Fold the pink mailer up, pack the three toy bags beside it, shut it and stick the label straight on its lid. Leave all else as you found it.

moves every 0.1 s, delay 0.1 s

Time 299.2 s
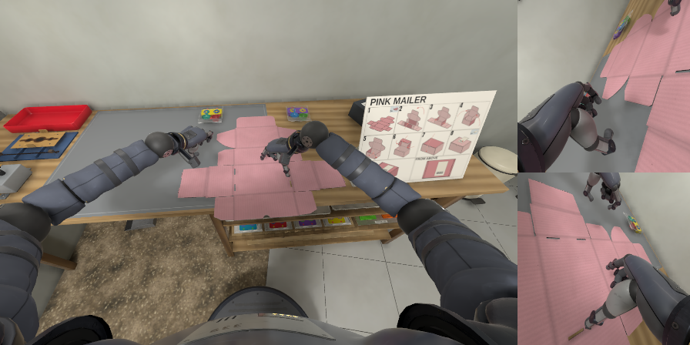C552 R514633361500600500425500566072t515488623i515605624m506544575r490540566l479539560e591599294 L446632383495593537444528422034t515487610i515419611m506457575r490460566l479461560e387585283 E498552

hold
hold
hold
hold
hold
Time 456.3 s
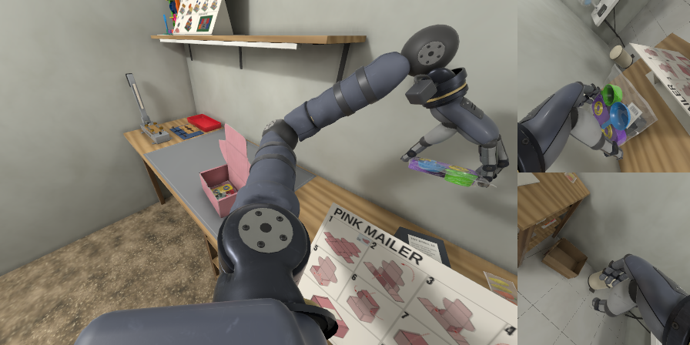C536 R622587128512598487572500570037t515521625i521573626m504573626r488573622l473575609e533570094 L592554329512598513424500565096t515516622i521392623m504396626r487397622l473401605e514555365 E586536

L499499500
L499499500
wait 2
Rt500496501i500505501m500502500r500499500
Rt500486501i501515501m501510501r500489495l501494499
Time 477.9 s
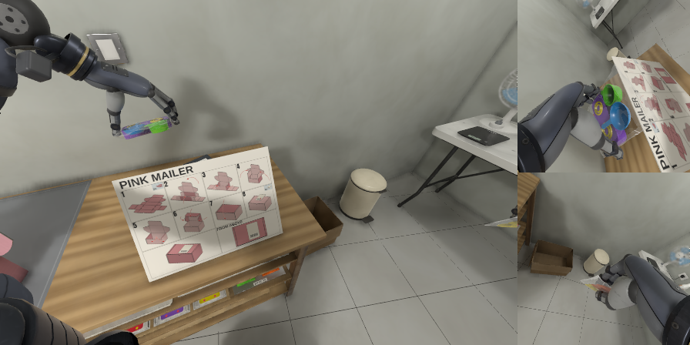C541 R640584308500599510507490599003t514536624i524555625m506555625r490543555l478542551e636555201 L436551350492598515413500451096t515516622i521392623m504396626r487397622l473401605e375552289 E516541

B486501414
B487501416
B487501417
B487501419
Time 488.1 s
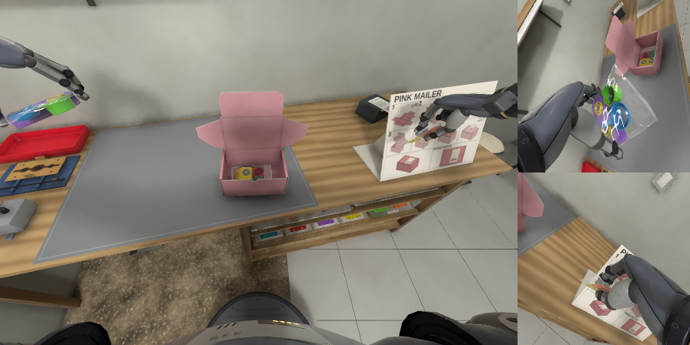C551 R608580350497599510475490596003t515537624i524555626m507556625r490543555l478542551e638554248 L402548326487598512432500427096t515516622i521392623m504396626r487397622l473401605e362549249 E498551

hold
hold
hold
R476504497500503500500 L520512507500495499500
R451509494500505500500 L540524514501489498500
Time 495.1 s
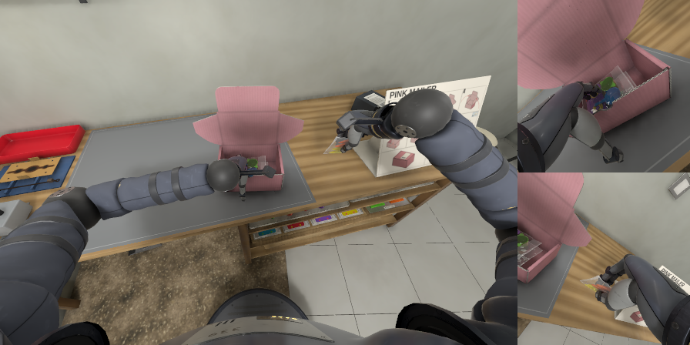C551 R557589344499599510494490599003t515536624i523554626m506555625r490543555l478542551e621582279 L488629344508599508503508400096t515519619i521387620m504387621r487387618l472389598e405589296 E497552

L500500501
L500495501
L500487500
L499471498m499500500e498486507
R496500500 L495459496499502500500t500497502i500503502m500504502r500504502l500504503e494479508
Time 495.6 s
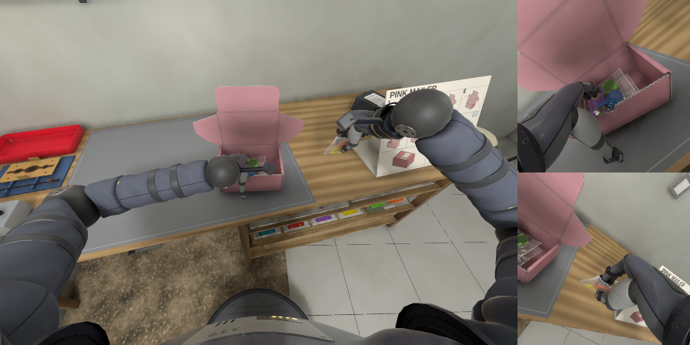C552 R557589344499599510494490599003t515536624i523554626m506555625r490543555l478542551e621581278 L487623343508599507503507400096t515519619i521387620m504388622r487387618l472389598e405586297 E497552

R476504505503501500500 L483462497499509503500t500489505i500511505m500512503r500512504l500510507e480475500
R454509510505501500500 L469473498499518506500i500511505e465474488
R441512513506501500500 L453481499499524508500t500490503i500511503m500510501r500510502l500510506e453472475
R439512513506501500500 L444485499499527509500t500494501i500508501m500512500r500512500l500508504e447472464
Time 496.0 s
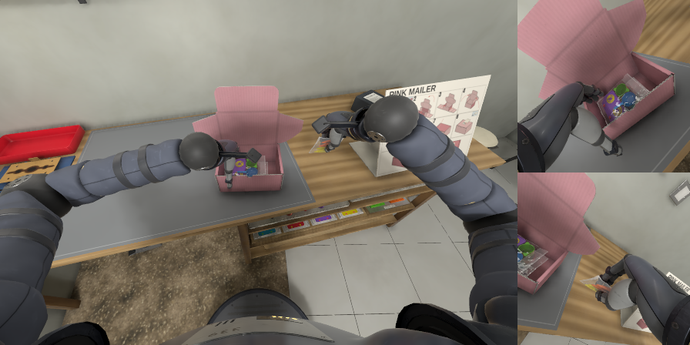C552 R541593348499599516495484599003t514536624i523554626m506555625r490543555l478542551e608588289 L475610342502600505480505402094t515509624i521399625m504400625r487398622l472399604e392575293 E497552

R441511512506501501500 L444485498501528509500t500496501i500513500m500512500r500511500l500509504e452472459
R443511512506501501500 L447484497502529509500i500512500m500512500r500511500l501510503
R442512512506501500500 L448484497502529510500t499498500i500510500m500505500r500505500l501508502
R440512512506501500500 L451486498503526509500t500491500m500504500r500505500
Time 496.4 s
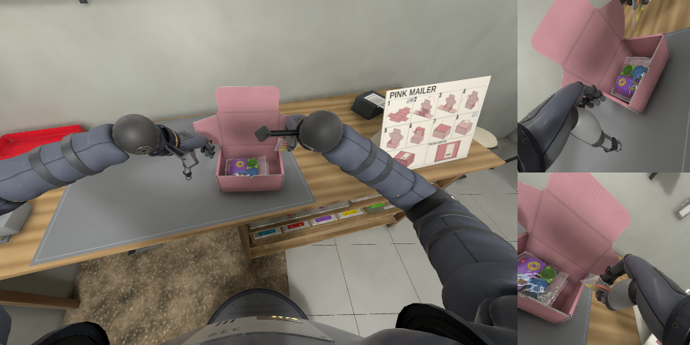C551 R516598354499597524496476597003t514536624i523554626m506555625r490543555l478542551e587594301 L451604342490599509441501419076t515505625i521413625m504413625r487411622l473411609e374564275 E497552

R435511513506500501500e446505517 L469491498502517505500t500488500
R435511513507500501500e446502514 L488497499t500489500i500501500r500503500
R453513512506501500500e461502508 Lt500497500i500503500m500502500
R475516512504501500500 Lt500498500i500501500m500501500
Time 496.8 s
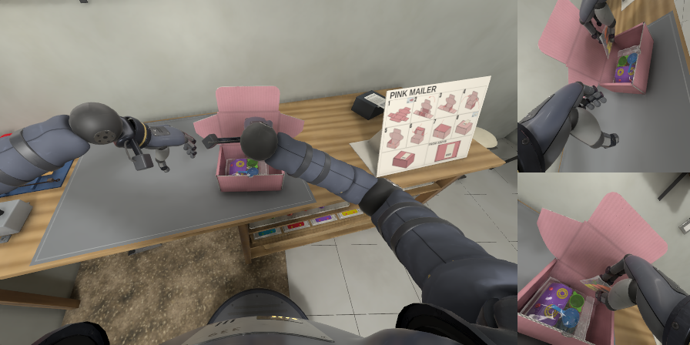C552 R491603359500595532497468595003t515536624i523554626m506555625r490543555l478542551e566595307 L443601341488598512430500429063t515493624i521415625m504415625r487415622l473413609e370561269 E497552

R491520511502500501500 Lt500496500i500502500m500501500
R499525509 Lt500489500i500504500m500502500
R501530508 Lt500499500i500499500m500499500
R501530508t501512496i499494498m500497499
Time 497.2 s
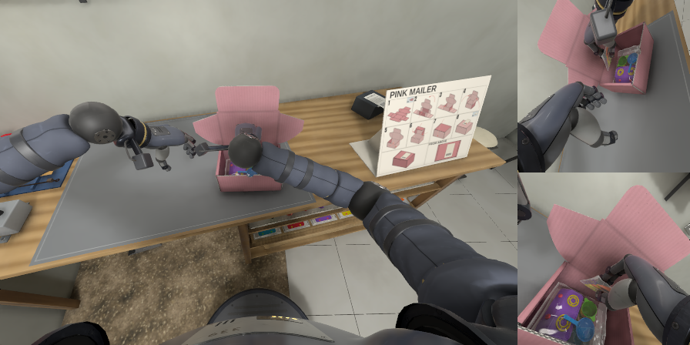C552 R488613364499594534497466594003t514536624i523554626m506555625r490543555l478542551e565599305 L443601341488598512430500429054t515487625i521419625m504417625r487415622l473413609e370561269 E497552

R501519506t500504499i500498499m500499500
R500506504t500499500i500501500m500501500
R500499503t500498500i500502500m500502500
R500496502499500500500t500501500i499500500m500500499
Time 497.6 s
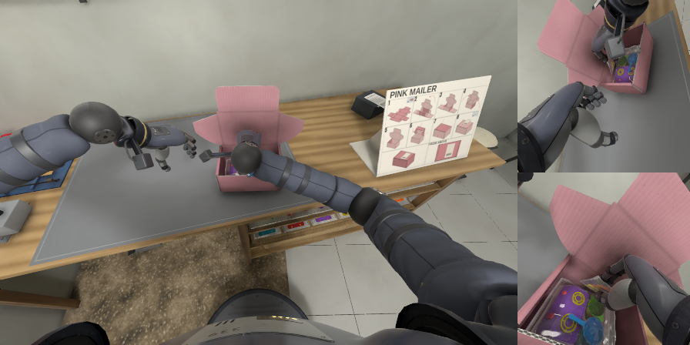C552 R488618366499594534498466594007t514534624i523556626m506556625r490543555l478542551e565600303 L443601341488598512430500429061t515491625i521416625m504415625r487415622l473413609e370561269 E497552

R501488497495500500500t500500499i500501500m500501500e499491506
R501481491492500500500t500497500i500504500m500504500
R500487488490500500500t501489499i500511499m500511500r500498504l500498504
R500501487490500499500t501495500i500507499m500504500r500499503l500499503
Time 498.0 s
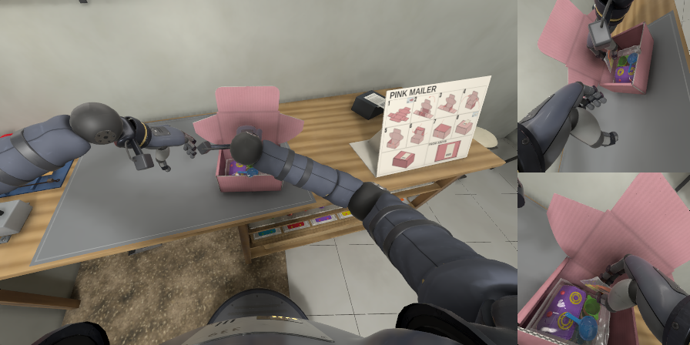C552 R488613363499597524498476597014t514531624i523560626m506561625r490543556l478542551e564598306 L443602341488598512430500429061t515491625i521416625m504415625r487415622l473413609e370561269 E497552

R500509487490500499500t501493500i500509499m500508500r500498507l501498506
R500512486491500500500t500498500i501505500r500499504l500500503
R501510483493500500500l500500503
R501507482494500500500r500500502l500500502
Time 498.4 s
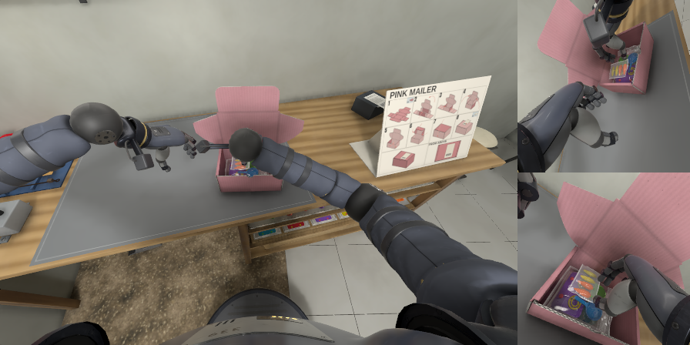C552 R488617357500599513497487599027t515525624i523568625m506568625r490541562l478540556e563599305 L443602341488598512430500429061t515491625i521416625m504415625r487415622l473413609e370561269 E497552

R501503488r500500502
R500501496
Rr500500502l500500501
hold
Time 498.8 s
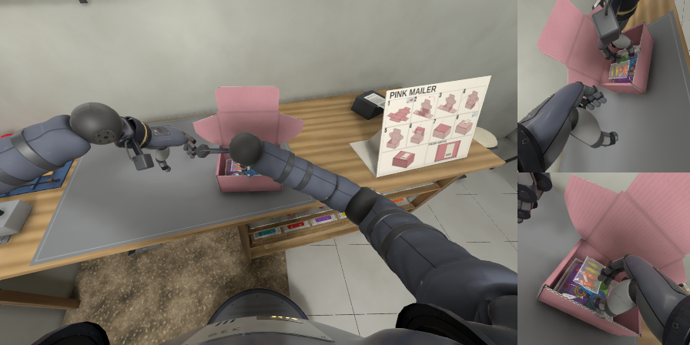C552 R489618353500600509498491600028t515525624i524569625m506569625r490541564l478540558e563600303 L443602341488598512430500429061t515491625i521416625m504415625r487415622l473413609e370561269 E497552

R500497499 L502500500501501500500t500496500i500504500m500504500r500504500l500505500
R500482496r500499501l501499501 L509504503503508502500t500490500i500505500m500510500r500510500l500506500
R500466494t500494500i500505500m500505500e499479515 L518507507505516504500i500505500m500506500r500505500
R501455497501500500500m500506500e505462524 L522509509506520505500t500496500i500505500m500505500r500505500l500505500
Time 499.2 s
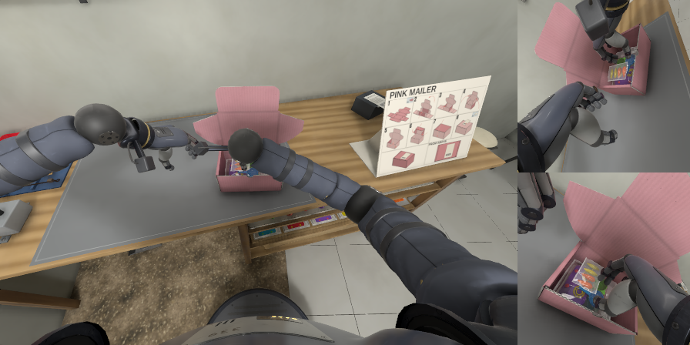C551 R488613352500600509497491600028t515525624i524569625m506569625r490540566l478539559e562600304 L446603343487598516424500435050t515485625i521419625m504421625r487421622l473418609e371562270 E497552

R504450502503500500500e510450527 L522509509507520505500t500497500i500505500m500503500r500503500l500504500
R508446508505500500500i500502500e514445524 L521509508507520504500i500502500m500501500
R511443512507499500500e512453517 L521508509508520503500t501488498i500506499m500504499
R512442514508499500500e508464511 L522508509508520503500t500496499i500503500m500501500
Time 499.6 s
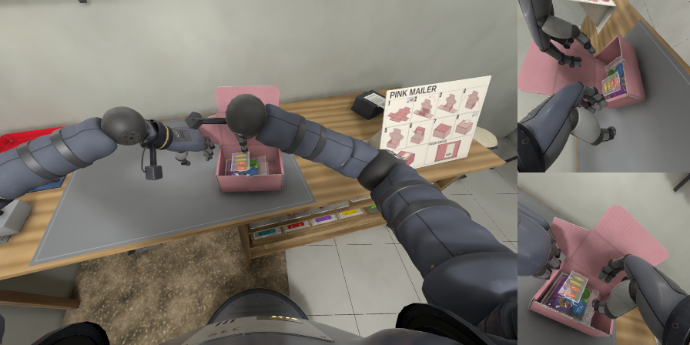C552 R491591354500599515497485599039t515520624i524574625m506574625r490540566l479539560e566580314 L455606347487595529408500460042t515481625i521424625m504424625r487424622l473422609e375564277 E497552

R511443513509500500500e505469508 L523508509508520503500t500502500i500501500
R511443513509500500500 L522508510508520502500t499506501
R510447517508500500500 L519509509508518501500t500503500i500499500r500502500l500502500
R506467533505500500500 L512511505506512500500t500495500i500503500m500501500
